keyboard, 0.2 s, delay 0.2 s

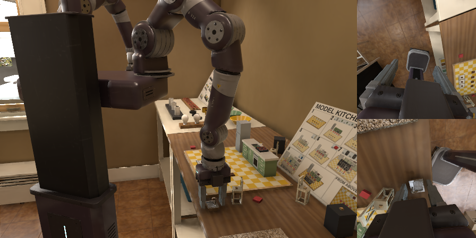R 96 468 686, 0 100 1, -98 0 -20, 52. L -217 237 1284, 0 100 0, 94 0 -34, 94. Base. Camera 493, -1 28 96, 100 2 0

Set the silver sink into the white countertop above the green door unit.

-
